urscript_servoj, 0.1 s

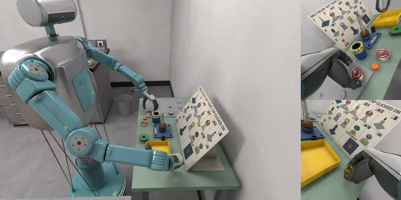R joints 42 27 -26 44 72 -54 -36, 569 -294 866, -11 25 -96, 92 39 0, 20, tips 15 30 124, 21 65 125, 4 64 125. L joints 37 46 -63 94 46 -38 27, 464 190 871, -7 -17 -98, -92 39 0, 64, tips 15 -7 124, 21 -86 126, 4 -86 125. Torso joints 424. Base. Camera 482 -778 1552, -1 85 -53, 100 -1 -3
servoj([0.7370, 0.4695, -0.4510, 0.7761, 1.2546, -0.9378, -0.6198]) # right
rq_move(203) # right
set_thumb([0.015, 0.030, 0.124]) # right
set_index([0.021, 0.065, 0.125]) # right
set_middle([0.004, 0.064, 0.125]) # right
servoj([0.6460, 0.8099, -1.0971, 1.6345, 0.8101, -0.6635, 0.4753]) # left
rq_move(85) # left
set_thumb([0.015, -0.007, 0.124]) # left
set_index([0.021, -0.086, 0.126]) # left
set_middle([0.004, -0.086, 0.125]) # left
set_torso([0.424])
set_base([0.000, 0.000, 0.0000])

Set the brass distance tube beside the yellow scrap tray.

servoj([0.7683, 0.4156, -0.4368, 0.6229, 1.2793, -0.8922, -0.7416]) # right
rq_move(242) # right
set_thumb([0.017, 0.045, 0.119]) # right
set_index([0.021, 0.054, 0.122]) # right
set_middle([0.005, 0.060, 0.123]) # right
set_thumb([0.015, -0.008, 0.124]) # left
set_index([0.021, -0.087, 0.125]) # left
set_base([0.000, 0.000, 0.0002])
